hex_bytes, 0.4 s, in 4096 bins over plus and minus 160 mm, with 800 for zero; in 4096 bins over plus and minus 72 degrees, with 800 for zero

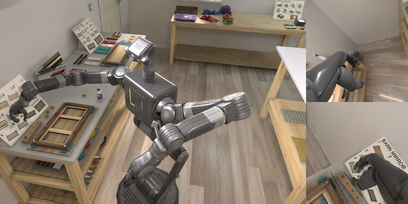R -778 931 1003, -1 100 1, -96 -1 -28, 22, tips 15 29 124, 23 67 125, 6 65 125, -10 40 66, -21 39 59. L -35 758 505, 0 100 1, 93 0 36, 46, tips 15 -16 124, 24 -77 125, 6 -77 125, -10 -40 66, -22 -39 60. Base. Camera 1119, 1 62 79, 100 -1 0

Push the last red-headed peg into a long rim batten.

7918DCB0680E80C7D1C308017E48078037F680780081180380080080080080080080F8057FA800800800855800800800800800800800800800800800800800800800804802800
